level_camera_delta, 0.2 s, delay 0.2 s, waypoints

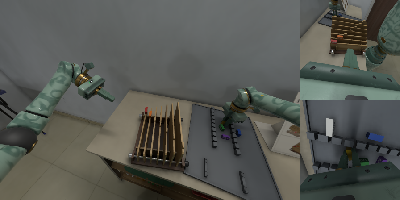R 452 520 372, 0 100 0, 7 0 -100, 12. L -174 312 354, 82 50 -27, -31 -1 -95, 0. Base. Head 0 42. Camera 1321, 0 67 74, 100 0 0

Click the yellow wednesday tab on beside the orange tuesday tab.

R495477499500499500488 L500500500 B500500500 E500501
